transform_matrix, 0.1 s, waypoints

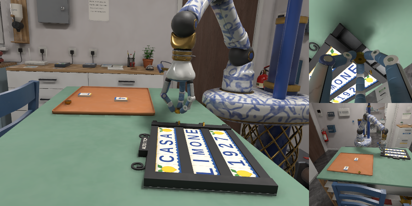R 426 366 65, 0 -1 -100, -100 -10 0, 19, tips 0 -18 146, 14 8 146, -15 8 145. Base. Camera 593 1081 259, -12 -96 -24, -99 12 4
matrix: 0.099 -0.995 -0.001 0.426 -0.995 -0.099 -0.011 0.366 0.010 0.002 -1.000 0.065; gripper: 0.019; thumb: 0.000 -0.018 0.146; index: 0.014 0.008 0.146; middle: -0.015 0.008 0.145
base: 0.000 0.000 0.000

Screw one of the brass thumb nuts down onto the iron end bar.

matrix: 0.465 -0.886 -0.004 0.413 -0.886 -0.465 -0.002 0.407 0.000 0.004 -1.000 0.058; gripper: 0.004; thumb: 0.000 -0.002 0.138; index: -0.004 -0.003 0.134; middle: 0.003 -0.002 0.134
base: 0.000 0.000 0.001
